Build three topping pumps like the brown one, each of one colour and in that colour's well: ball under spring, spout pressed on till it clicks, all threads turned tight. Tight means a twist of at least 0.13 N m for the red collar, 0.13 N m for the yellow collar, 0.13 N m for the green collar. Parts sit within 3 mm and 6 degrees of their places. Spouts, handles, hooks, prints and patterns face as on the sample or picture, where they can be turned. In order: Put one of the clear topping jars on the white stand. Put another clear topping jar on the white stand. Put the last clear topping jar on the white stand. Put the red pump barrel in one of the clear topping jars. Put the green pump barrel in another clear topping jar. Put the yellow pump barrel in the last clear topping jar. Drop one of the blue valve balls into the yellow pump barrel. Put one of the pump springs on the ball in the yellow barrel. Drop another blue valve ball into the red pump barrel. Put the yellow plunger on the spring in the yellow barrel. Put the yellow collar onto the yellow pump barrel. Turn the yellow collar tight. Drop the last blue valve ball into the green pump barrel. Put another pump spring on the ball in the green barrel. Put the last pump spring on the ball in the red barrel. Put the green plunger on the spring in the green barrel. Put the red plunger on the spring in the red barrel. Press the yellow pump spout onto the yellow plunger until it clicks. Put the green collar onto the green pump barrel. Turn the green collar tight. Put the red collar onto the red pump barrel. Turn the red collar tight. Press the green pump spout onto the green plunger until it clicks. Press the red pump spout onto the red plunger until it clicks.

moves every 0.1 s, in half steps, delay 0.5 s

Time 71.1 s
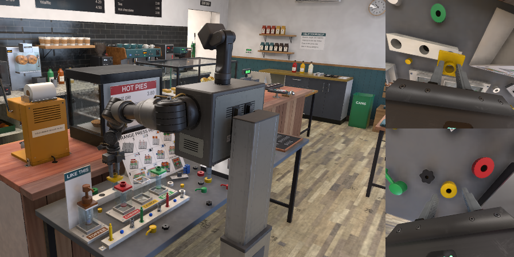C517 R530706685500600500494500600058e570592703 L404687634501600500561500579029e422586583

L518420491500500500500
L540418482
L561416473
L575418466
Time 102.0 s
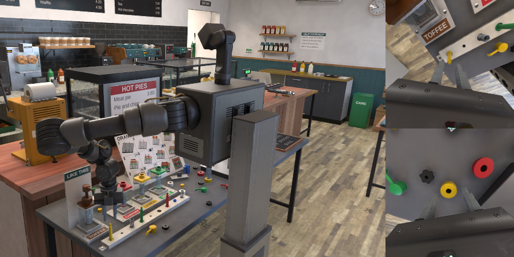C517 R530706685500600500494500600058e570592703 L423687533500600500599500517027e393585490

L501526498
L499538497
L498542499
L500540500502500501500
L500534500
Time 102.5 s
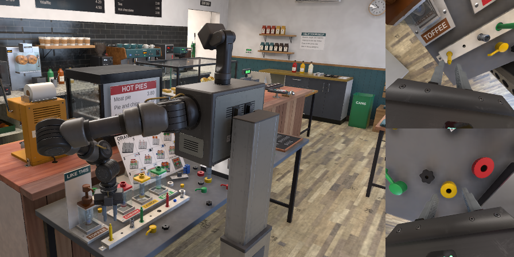C517 R530706685500600500494500600058e570592703 L423687533500600500599500517027e393585490

L501520498
hold
L500500500
L500500500500500500481
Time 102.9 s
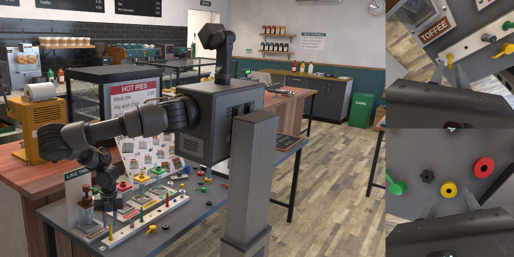C517 R530706685500600500494500600058e570592703 L423694533500600500599500517027e394589491

hold
L500500500
hold
hold
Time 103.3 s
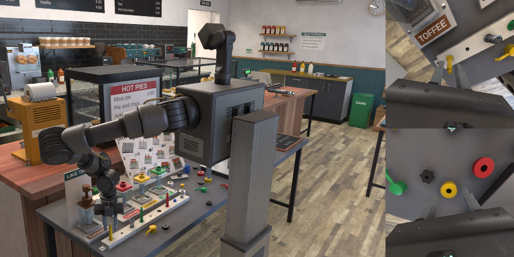C517 R530706685500600500494500600058e570592703 L423698533500600501599500517027e394592490

hold
L500496500
L500486500
L501470503
L502450505
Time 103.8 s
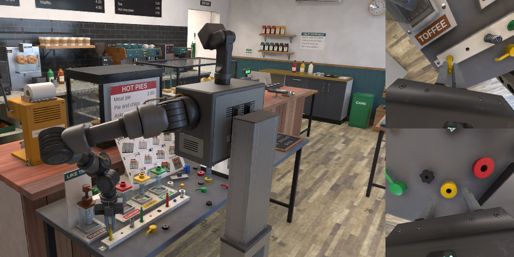C517 R530706685500600500494500600058e570592703 L423698533500600500599500517011e394592490

L505434516
L511428544e482456558
L517432573
L519436595
L522438603
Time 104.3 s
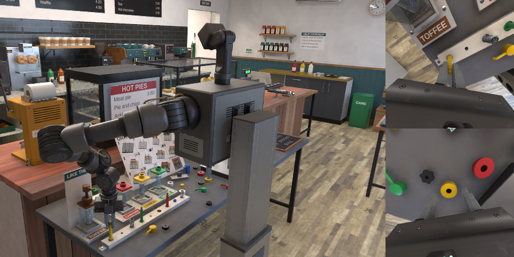C517 R530706685500600500494500600058e570592703 L423694533500600501599500517011e394591490

L524438604
L525438605
L525436605
L524438604e520444611
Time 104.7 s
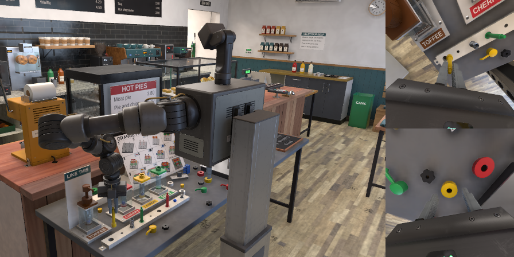C517 R530706685500600500494500600058e570592703 L425681543500600501599500517011e391583499

L524440604e527438606
L524442607e535428603
L525450609e541436600
L525458614
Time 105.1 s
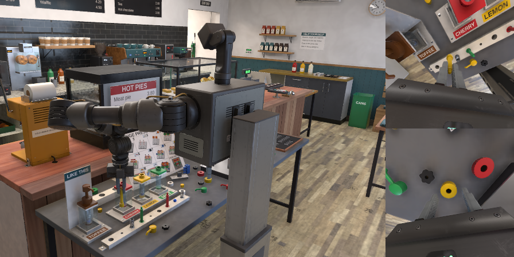C517 R530706685500600500494500600058e570592703 L430669563500600500599500517011e390576522

L526472616
L526484616
L523492606
L519496590
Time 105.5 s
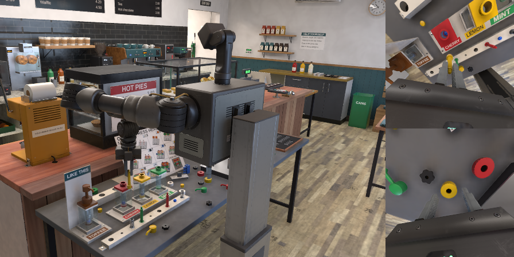C517 R530706685500600500494500600058e570592703 L434658583500600500599500517011e394564543

L515502564
L510508541
L503512520
L500512509
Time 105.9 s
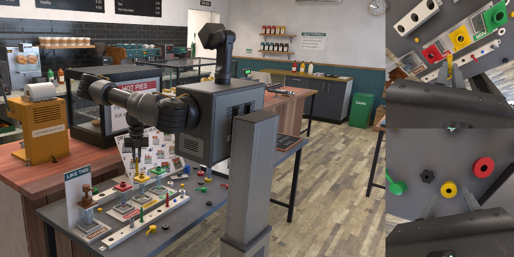C517 R531706685500600500494500600058e570592703 L439653606500600500599500517011e404558561

L499510502
hold
L500502500
hold
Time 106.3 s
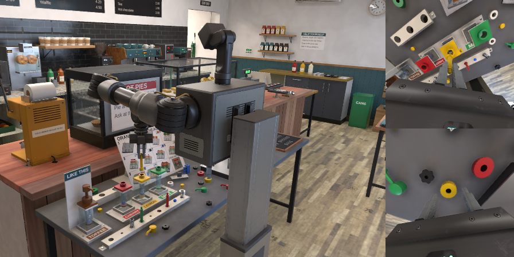C517 R531706685500600500494500600058e570592703 L442653618500600500599500517011e410559571

L500500500
hold
hold
L500508500
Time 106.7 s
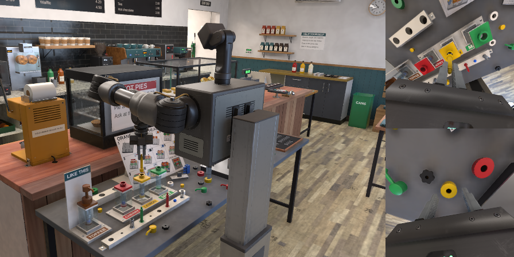C517 R530706685500600500494500600058e570592703 L442655618500600501599500517011e411560572

L502514501498500499500
L502520501
L499518502
L500524500
L500532500
L501540498
L498542499
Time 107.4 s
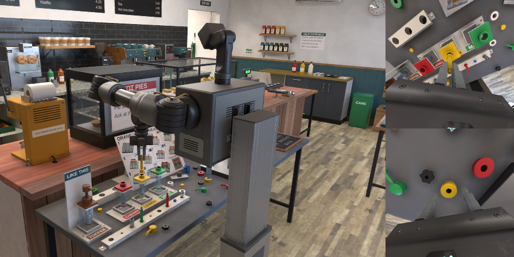C517 R531706685500600500494500600058e570592703 L442657619500600500599500517011e411561573

L498538499e504518506
L498532499e504514506
L500530500e504516506
L503528499e503522504
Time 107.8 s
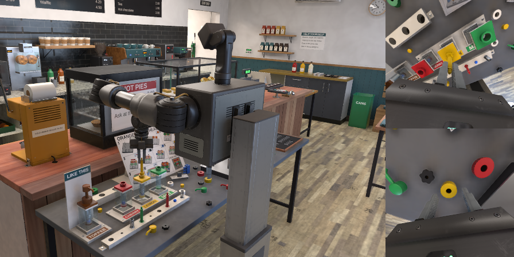C517 R530706685500600500494500600058e570592703 L442661619500600500599500517011e412565574

L500512500e500512500
L501504498
L498502499
hold
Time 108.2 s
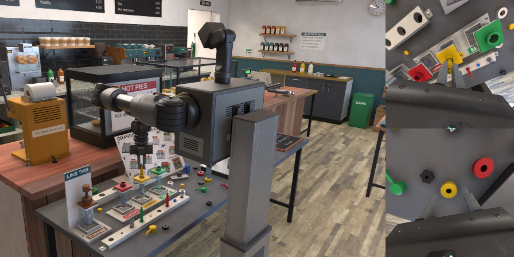C517 R530706685500600500494500600058e570592703 L442668619500600500599500517011e413569575

hold
hold
L501504498499498502517
hold
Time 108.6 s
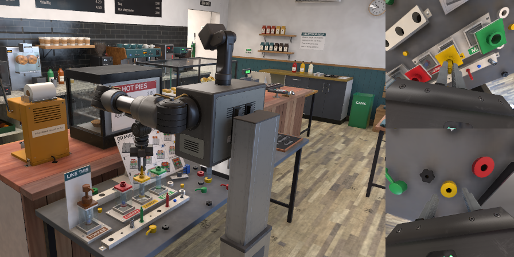C517 R531706685500600500494500600058e571592703 L442670619500600500599500517011e413571575

hold
hold
hold
hold
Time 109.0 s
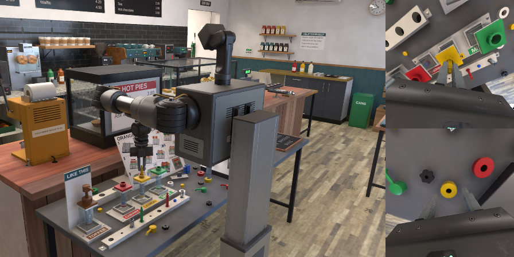C517 R531706685500600500494500600058e571592703 L442670619500600500599500517011e412571575

hold
hold
hold
L500488500
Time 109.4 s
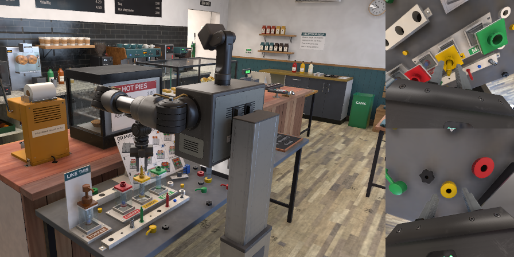C517 R530706685500600500494500600058e571592703 L442671619500600500598501518028e413571575

L500474500
L501452498
L500440496
L492438485
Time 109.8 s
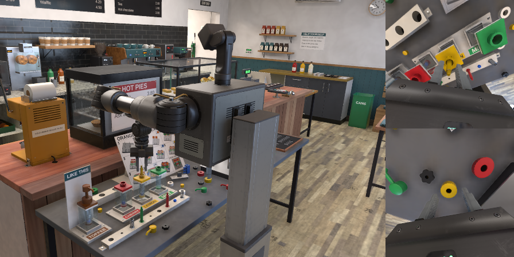C517 R531706685500600500494500600058e571592703 L442671619499600500598501518028e413571575

L484450465
L469466437
L457478417
L451488401
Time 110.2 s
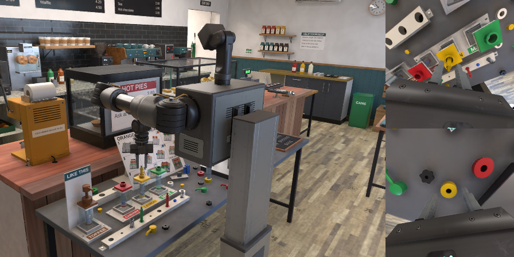C517 R530706685500600500494500600058e571592703 L442665619499600500598501518028e413568575

L451488397e448484404
L450488396e454482400
L451488399e456484392
L451490399e462488389
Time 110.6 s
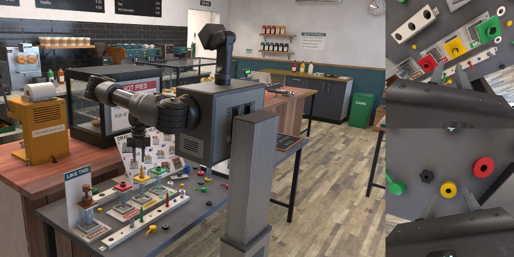C517 R531706685500600500494500600058e571592703 L438656611499600500598501518028e408560568

L451488397e469490385
L451488397e474492379
L451488397e483494379
L454490405e491496385
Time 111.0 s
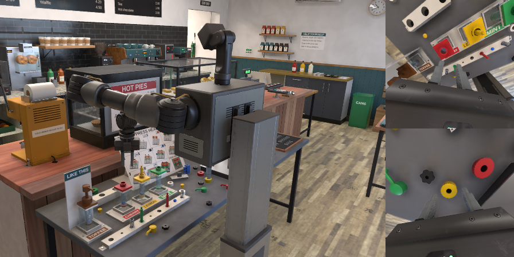C517 R530706685500600500494500600058e571592703 L429653591499600500598501518028e398557550

L458490416e497496395
L469492437
L480494461
L491498482
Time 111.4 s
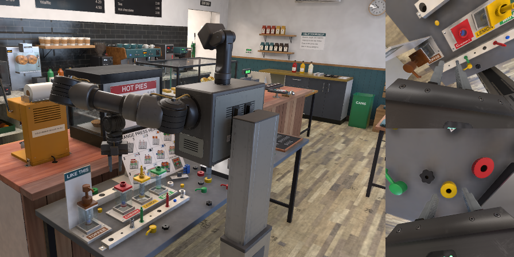C517 R530706685500600500494500600058e570592703 L419651572500600500598500518028e392556528

hold
hold
hold
L501500498
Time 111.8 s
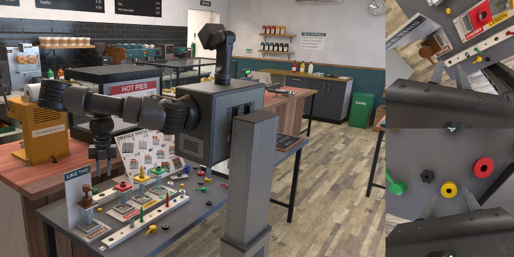C517 R530706685500600500494500600058e571592703 L412649557500600500598500518028e390555507

R498504499
R498510499
R499520497
R499530497502500501500
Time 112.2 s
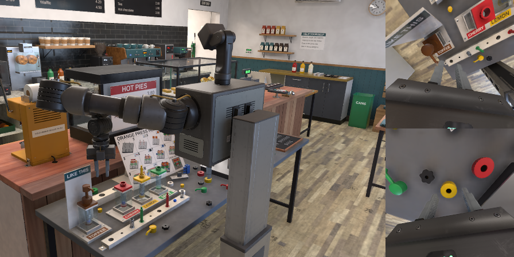C517 R530706685500600500494500600058e571592703 L411649555500600500598501518028e391555505

R498532499
R498528499
R500516500500500500480
R501508498
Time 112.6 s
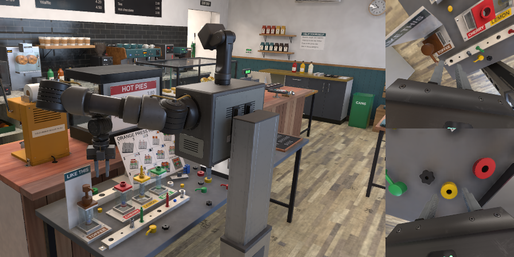C517 R530707685500600500494500600058e570593703 L411649555499600500598501518028e391555505

hold
hold
hold
hold
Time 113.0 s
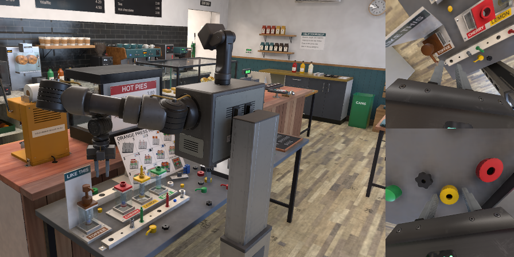C517 R530713685500600500494500600058e568597702 L411649555499600499598501518028e391555505

R500494500
R500482500
R493462496500496500500
R481446488500488500500
R462436474500472500500
R439436458500456500500
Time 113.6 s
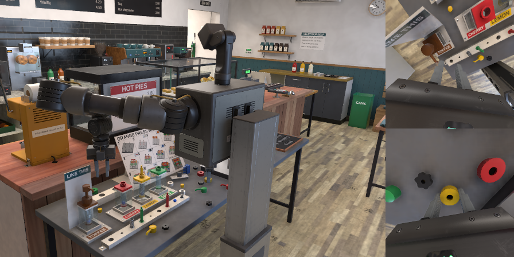C517 R530713684500600500494500600041e568597702 L411649555500600499598501518028e391555505

R423440445501444498500e411468499
R414442440501440498500e394466493
R414444440500440500500
R414444440500440500500
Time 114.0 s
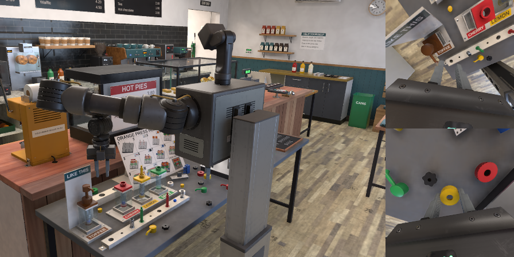C517 R528705683500600500489500599041e569594703 L411649555499600499598501518028e391555505

R416442440498440499500
R414440440500440500500
R414442440500440500500
R416444440500440500500
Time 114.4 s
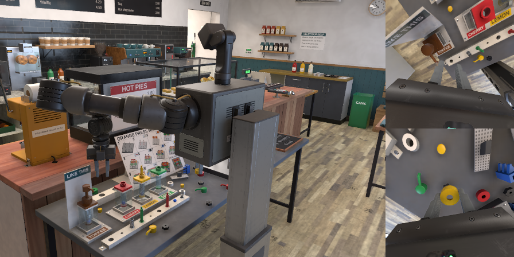C517 R513694673500600501454499589041e554587703 L411649555499600499598501518028e391555505

R414444440500440500500e405450452
R412444440500440500500
R410446439500440500500
R409452436500440500500
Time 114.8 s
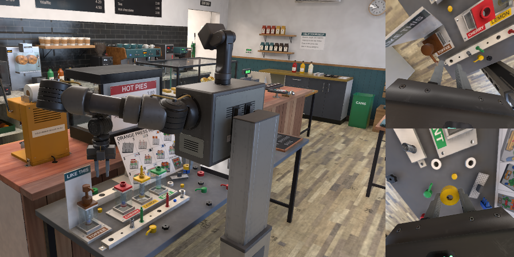C517 R496683662499600500423499564041e535581698 L411649555499600499598501518028e391555505

R407458435500440500500
R406462437500440500500
R406462437500440500500
R406464437499440502500
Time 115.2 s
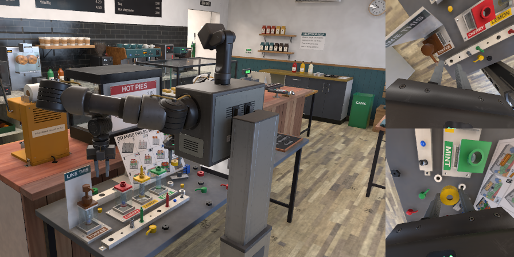C517 R480672650500600500404500528041e517572690 L411649555499600499598501518028e391555505

R415468439499444502500
R425472449499452502500
R444484460500464500500
R461496476502474501500
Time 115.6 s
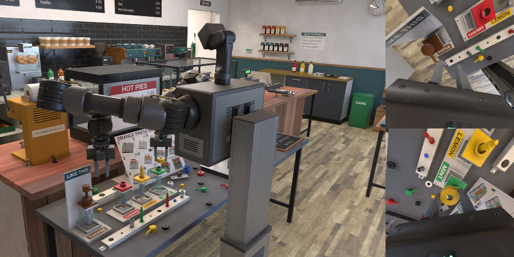C517 R462664638500600500401500488041e501565677 L411649555499600499598501518028e391555505

R478506486502482501500
R490508493
R497508496
R500506500
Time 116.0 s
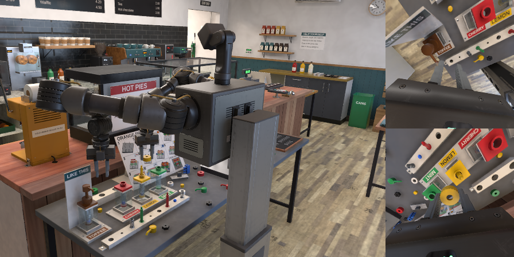C517 R446658627500600499411500454041e490560662 L411649555499600499598501518028e391555505

R500504500
hold
hold
hold
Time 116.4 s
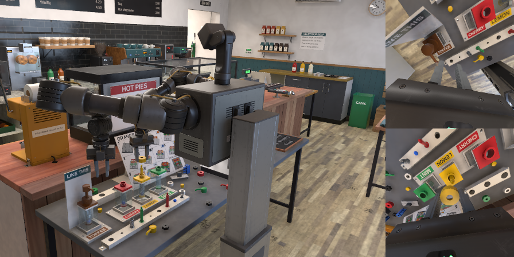C517 R442659624500600500416500445041e486560655 L411649555500600499598501518028e391555505

hold
hold
R503502490
R504506479
R503512472
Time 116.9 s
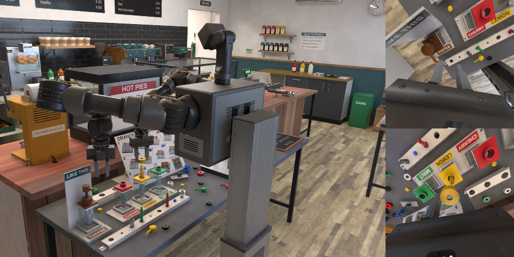C517 R441659624500600500416500446041e486561655 L411649555500600499598501518028e391555505

R501516471498500499500
R501522480
R502524492
R501526498
R502526501
R502528501
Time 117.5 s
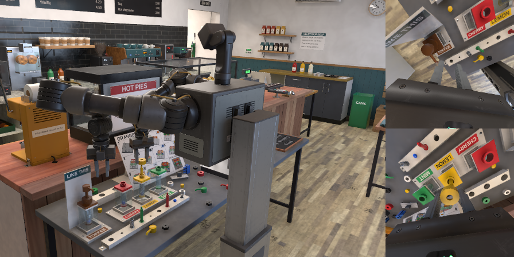C517 R442660621500600500416500445041e485561653 L411649555500600499598501518028e391555505

R500526500
R499528502
R501530503
R503530504
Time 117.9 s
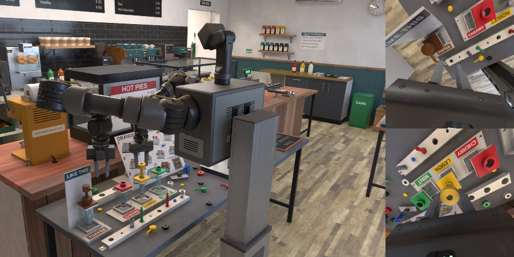C517 R442665618500600499416500446041e484565652 L411649555500600499598501518028e391555505

R501524503
R502520501
R500516500500508500500
R500510500500546500500
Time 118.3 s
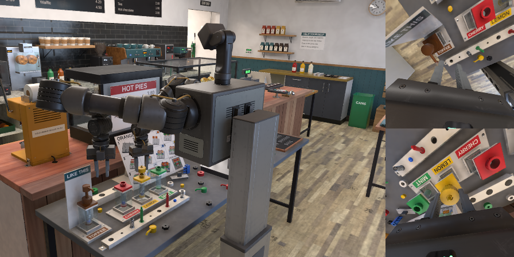C517 R442670618500600499416500446041e483569651 L411649555500600500598501518028e391555505

R500504500500590500500
R502504501500618500500
R501504503500624500500
R501504503500626500500
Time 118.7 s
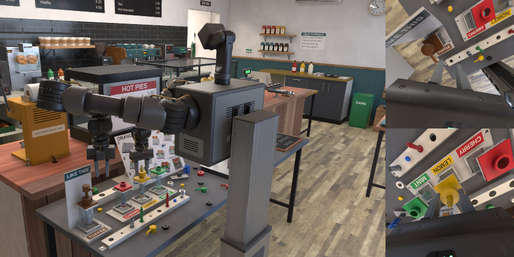C517 R442675619500600499416500446041e483573651 L411649555500600499598501518028e391555505

R502504501500626500500
R502504501500626500500
R502504501500628500500e504518502
R502504501500628500500e499510497
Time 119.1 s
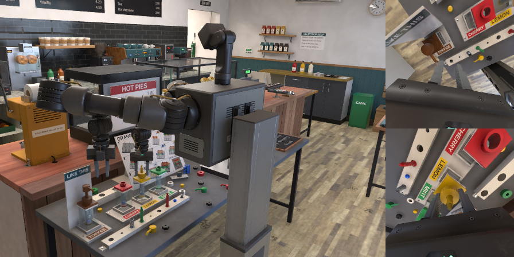C517 R442676619500600500400500490041e484577652 L411649555499600500598501518028e391555505

R502504501500626500500e497502496
R502504501500628500500e497502496
R502504501500626500500e502500501
R502502501500626500500e502502501
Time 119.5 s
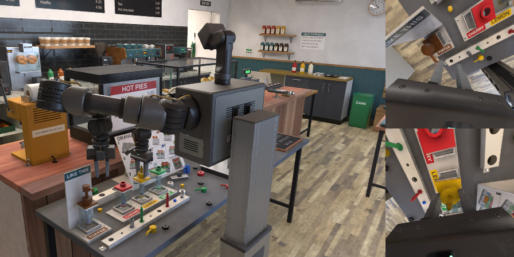C517 R442676619499600500425500566041e486584654 L411649555500600500598501518028e391555505

R502502501498628499500e500504500
R502502501498626499500e500502500
R500502500500626500500e499500497
R500504500500628500500e499502497
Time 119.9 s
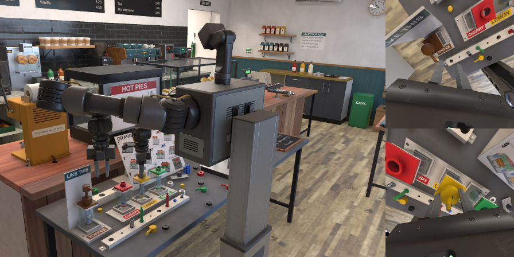C517 R442676619500600500500500600041e486584653 L411649555500600500598501518028e391555505

R500504500500626500500e497500496
R502502501500626500500e500502500
R502502501499626502500e499502502
R500502500499626502500e503504504
